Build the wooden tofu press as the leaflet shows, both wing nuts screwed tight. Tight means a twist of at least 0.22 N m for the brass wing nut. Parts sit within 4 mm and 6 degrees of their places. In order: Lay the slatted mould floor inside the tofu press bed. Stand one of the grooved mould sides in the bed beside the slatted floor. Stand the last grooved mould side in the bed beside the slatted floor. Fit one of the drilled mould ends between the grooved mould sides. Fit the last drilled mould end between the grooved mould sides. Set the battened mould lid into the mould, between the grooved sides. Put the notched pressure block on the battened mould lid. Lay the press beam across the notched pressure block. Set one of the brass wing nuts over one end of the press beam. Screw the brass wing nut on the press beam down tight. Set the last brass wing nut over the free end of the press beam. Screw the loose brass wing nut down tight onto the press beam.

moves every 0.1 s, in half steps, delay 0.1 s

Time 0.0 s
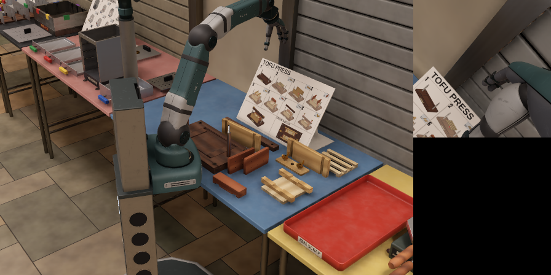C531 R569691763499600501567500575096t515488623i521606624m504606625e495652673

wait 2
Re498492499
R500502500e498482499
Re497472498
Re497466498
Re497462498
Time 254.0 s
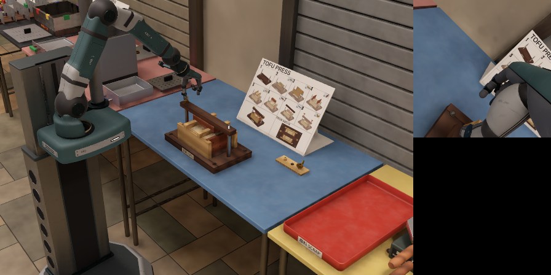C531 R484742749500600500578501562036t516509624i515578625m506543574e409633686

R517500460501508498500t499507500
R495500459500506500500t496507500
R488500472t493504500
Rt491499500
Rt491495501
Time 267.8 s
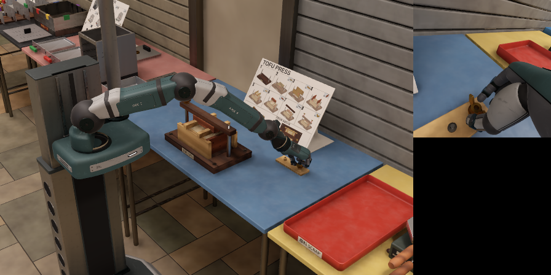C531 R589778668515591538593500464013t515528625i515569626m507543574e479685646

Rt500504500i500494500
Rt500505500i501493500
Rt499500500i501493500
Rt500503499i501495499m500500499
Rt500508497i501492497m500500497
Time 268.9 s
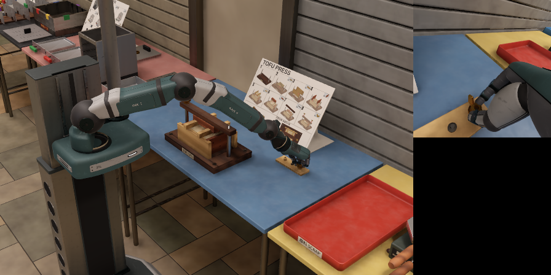C531 R589778668515591538593500464004t515533624i515560626m507544568e479685646

Rm500500497
hold
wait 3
R500480500
R500456500
R500428500
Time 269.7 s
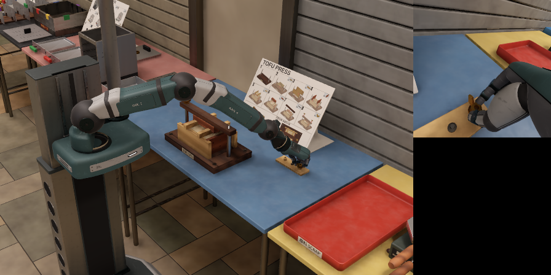C531 R589776668515591538593500464004t515533624i516560626m507544566e478682646

R497412500
R486408505
R469412512500498500500
R443428520500496500500
R423442528499494502500t502507498i501492498
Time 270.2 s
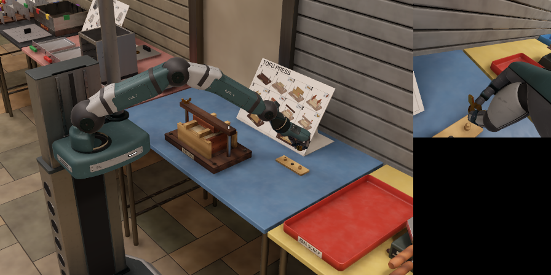C531 R586757669515591538593500464004t515533624i516560626m507544566e472669646

R408456532499492502500t502508498i501491498m500501499
R402466532499492502500t502509497i501490497m500501498
R398472532500492500500t502511497i502489496
R397474529500492500500t501512497i502488496m500500498
R397474526499492502500t501513496i502487496
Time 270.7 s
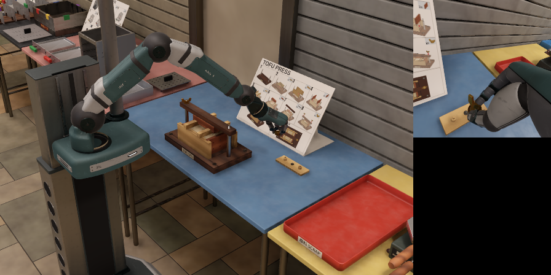C531 R563745677513591539596499470004t516533624i516560626m507545564e457648648

R395474525500492503500
R395472522500492503500
R393472518499492502500
R393472514499492502500
R400476511499492502500
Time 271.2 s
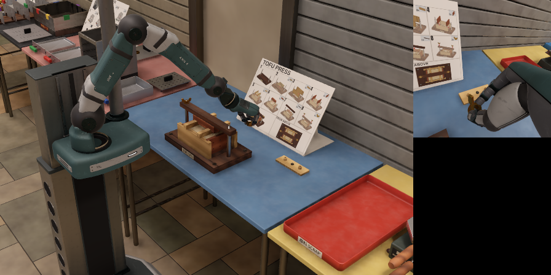C531 R534738682510591540597499478004t516534624i515560626m507545563e434632646

R424494509499494502500
R452512507499496502500
R478514506t501510497i502488496m500501499
Rt500507498i501492497
R497500500500500500500t500506499i501493498m500500501
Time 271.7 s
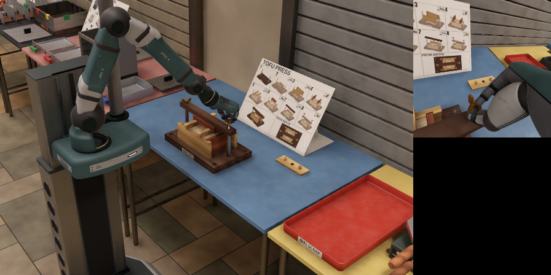C531 R520737683508591540598500482004t516533624i515560626m507545563e427629645

Rm500499502
Rm500499503
Rt501507498
R500504500
R500508500
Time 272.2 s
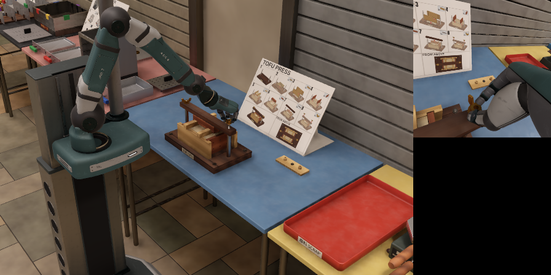C531 R519737683508591540598500482004t516533625i515560626m507544565e427629645

R502510501
R499510502
R499510502
R500512500
R500512500
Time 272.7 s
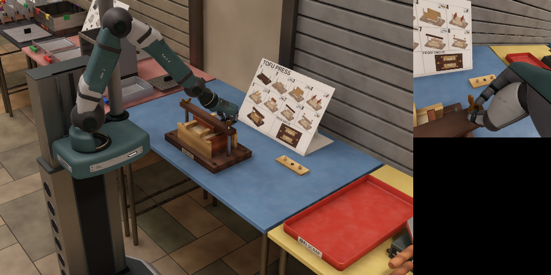C531 R519740684508591540598500482004t516533625i515560626m507544565e429630646

R500512500
R500510500
R500508500
hold
Rt502508498i501492498
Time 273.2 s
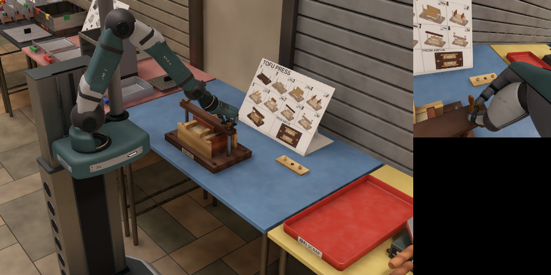C531 R520742684508591540598500482005t515533625i515560626m507544565e430630647

Rt502509497i501491497m500500499
Rt502511497i502490497
R500500500m500501498
hold
Ri501490497
hold
R500500500
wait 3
Rt501508498i501492498m500500499
Rt500503499i500497499m500500499
Rt500499500i500501500m500500501
Rt500497500i500503500m500500501
Rt500495500i499505500
Rt500483499i499518499m500498503
Ri500518499m500499504
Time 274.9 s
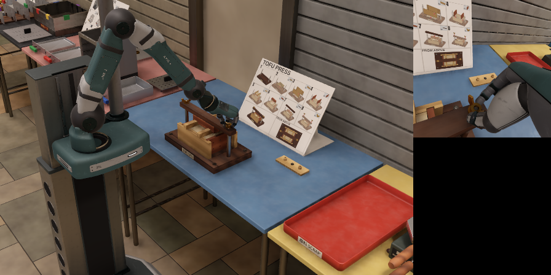C531 R520742684508591540598500482011t515528625i515564626m507545564e430630646

Rt500489500i500512500m499499507
Rm499500506
Rm499500506
hold
Rm500500502
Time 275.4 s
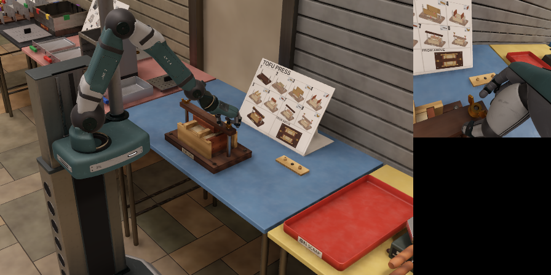C531 R520742684508591540598500482032t515515625i515579626m506544573e430630646

hold
hold
R506496502494494501500
R512494507486486502500
R522492524483480503500
R529494538484476501500
